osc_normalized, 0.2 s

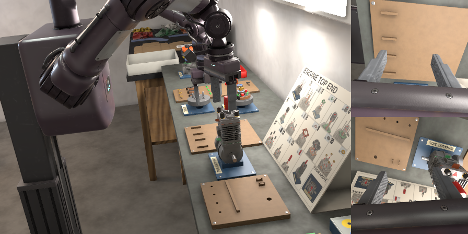R 447 -114 253, 1 0 -100, -34 94 0, 70. L 453 253 129, 0 0 -100, 100 1 0, 69. Base. Camera 278 -1108 630, 3 93 -38, 99 -8 -11

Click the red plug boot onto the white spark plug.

[-0.004, -0.010, -0.001, 0.005, -0.002, 0.011, -0.28, 0.000, 0.003, -0.001, 0.000, 0.000, 0.000, -0.26, 0.000, 0.000, 0.000]
